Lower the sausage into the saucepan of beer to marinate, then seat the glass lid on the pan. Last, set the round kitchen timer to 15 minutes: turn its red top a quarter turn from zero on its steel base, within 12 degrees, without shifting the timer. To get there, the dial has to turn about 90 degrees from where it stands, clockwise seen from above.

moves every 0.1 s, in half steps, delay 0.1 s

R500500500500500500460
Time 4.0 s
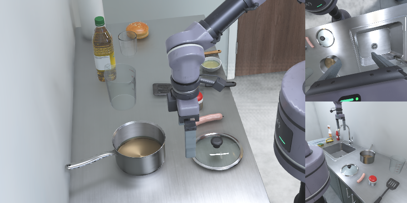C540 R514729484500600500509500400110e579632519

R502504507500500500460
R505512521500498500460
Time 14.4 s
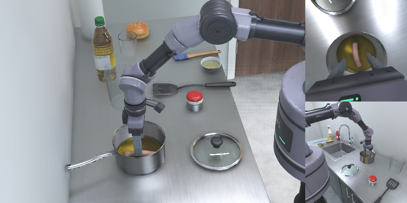C540 R477799553499600499494499400075e539682549

R542420501
R568440502
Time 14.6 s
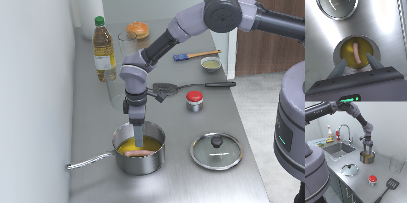C540 R480789553499600500494500400075e542673548

R588466504
R597488503
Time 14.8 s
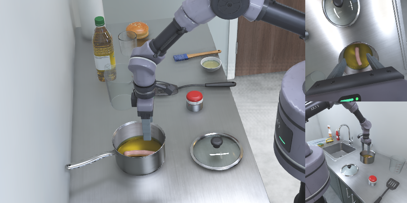C540 R488783553499600500494500400075e546663549

R602498503
R602502503
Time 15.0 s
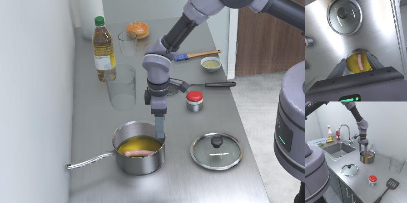C540 R499782553499600500494500400075e551656549

R602506503
R601508505
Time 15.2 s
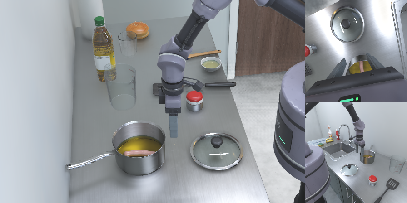C540 R507783553499600500494500400075e554650549

R601514505
R599520504
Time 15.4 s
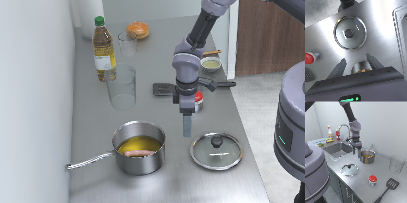C540 R520784554499600500494500400075e558646550

R591526503
R578528502
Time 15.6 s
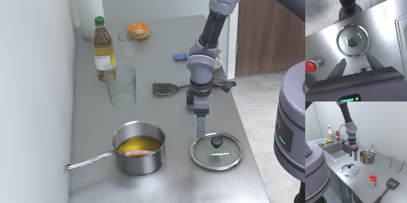C540 R531786554499600500494500400075e560644551

R556522500
R534516500
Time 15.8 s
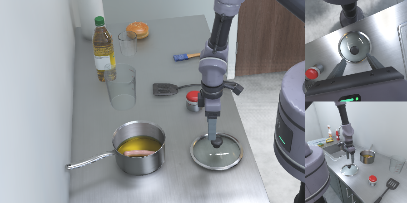C540 R539789555500600500494500400075e560644552

R517508500
hold
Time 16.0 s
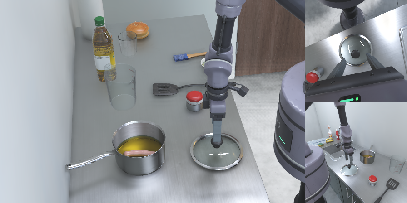C540 R541790554500600500494500400075e559645552

hold
hold
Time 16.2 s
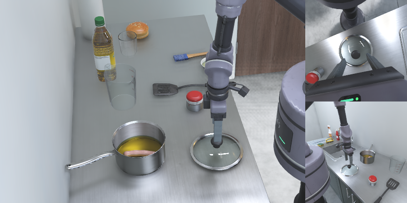C540 R542791554500600500494500400075e559645552

R500514500
R499528502
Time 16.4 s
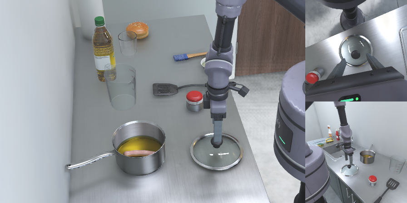C540 R542791554500600500494500400075e559645552

R499540502
R500546500
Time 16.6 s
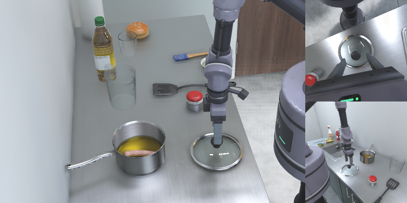C540 R542795555500600500494500400075e557647552

R500544500
R500534500
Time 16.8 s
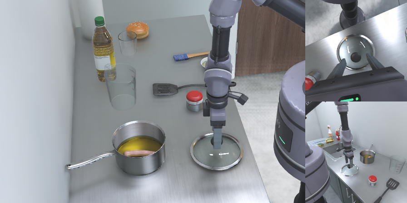C540 R542800555501600500494500400075e554652553

R500522500
R500512500
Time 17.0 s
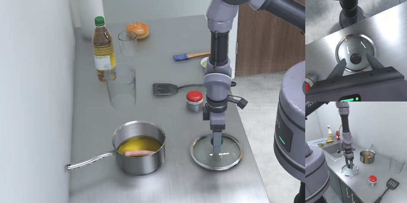C540 R542803555501600500494500400075e551655553

R500506500
hold
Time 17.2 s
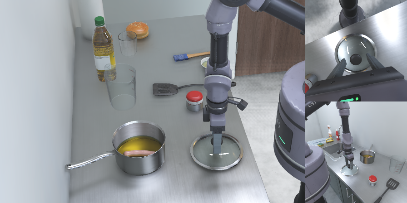C540 R542805555500600500494500400075e550657553

hold
R500498500500500500460
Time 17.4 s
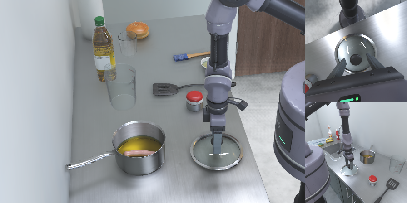C540 R542805555500600500494500400075e550657553

R500500500500500500460
R500500500500500500460
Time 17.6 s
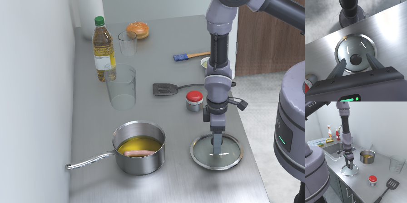C540 R542804555500600500494500400074e550657553

R500500500500500500460
R500500500500500500460
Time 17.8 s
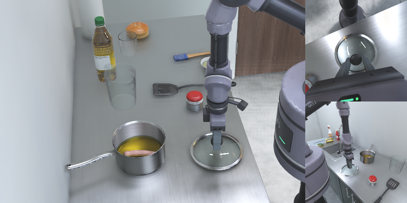C540 R542805555500600500494500400040e550657553

R500500500500500500490
R500500500500500500490
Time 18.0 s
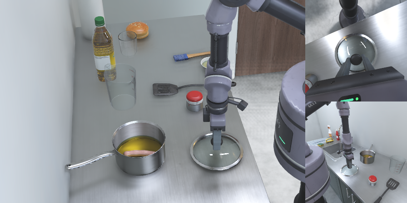C540 R542805555500600500494500400040e550657553

R500500500500500500490
hold
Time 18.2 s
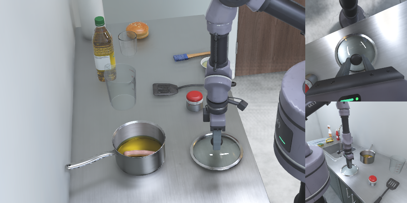C540 R542805555500600500494500400040e550657553

hold
hold
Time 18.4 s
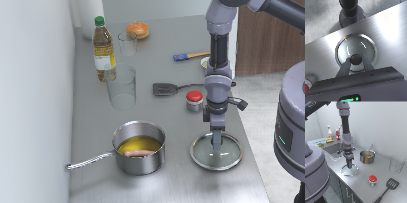C540 R542805555500600500494500400040e550657553

hold
R500486500
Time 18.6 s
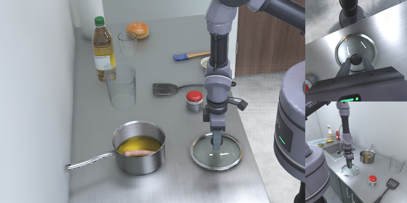C540 R542805555500600500494500400040e550657553

R498466499
R489440500
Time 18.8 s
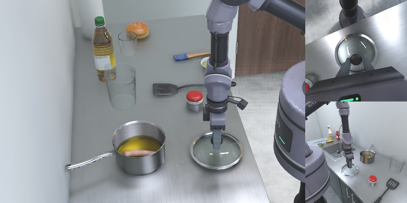C540 R542804555500600500494500400040e551656553

R477418500
R458412499
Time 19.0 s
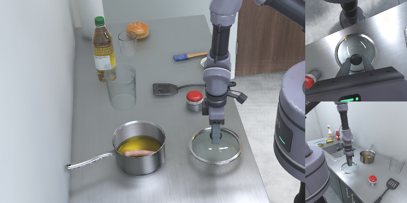C540 R540795555500600500494500400040e554651553

R441418497
R427428495
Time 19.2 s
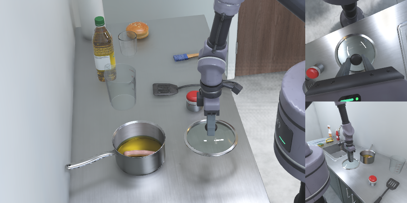C540 R535786554500600500494500400040e560644551

R415438497
R409452497
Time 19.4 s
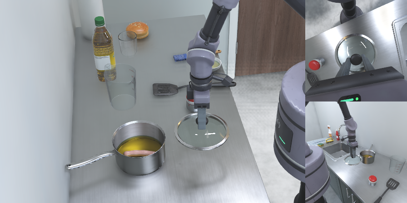C540 R529780554501600500494500400040e563640550

R403466497
R396482497
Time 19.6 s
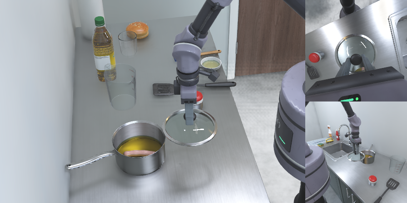C540 R517773554501600500494500400040e563640549

R394494496
R396502497
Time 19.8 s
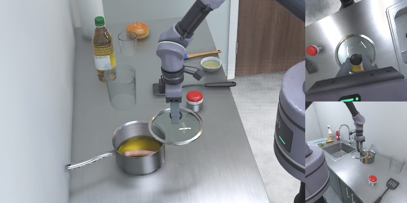C540 R506772553502600500494500400040e560644549

R398506497
R403508497
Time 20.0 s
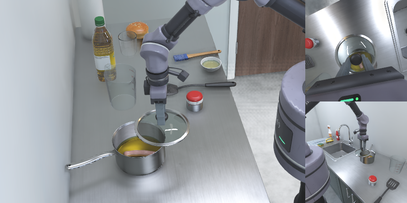C540 R494773553502600500494500400040e554650548

R413510497
R437510497
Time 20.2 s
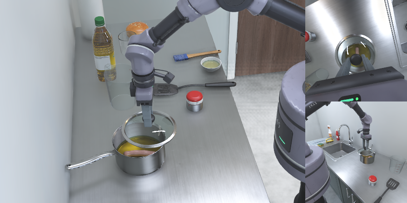C540 R487773553502600500494500400040e549658548

R462508498
R483502500
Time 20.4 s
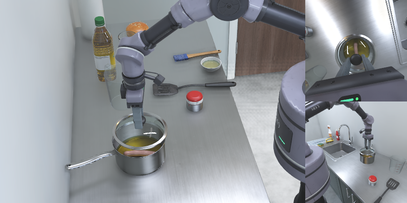C540 R478775552501600500494500400040e546664548

hold
hold
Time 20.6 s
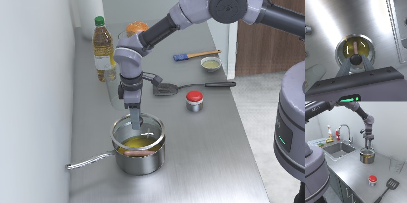C540 R477775552501600500494500400040e545666548

hold
R500508500499500497500
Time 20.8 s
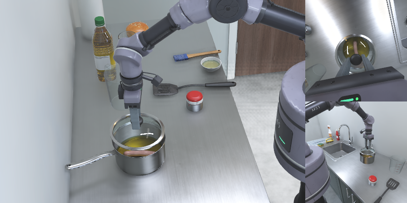C540 R477775552500600500494500400040e545666548

R500518500500500496500
R500526500500500496500
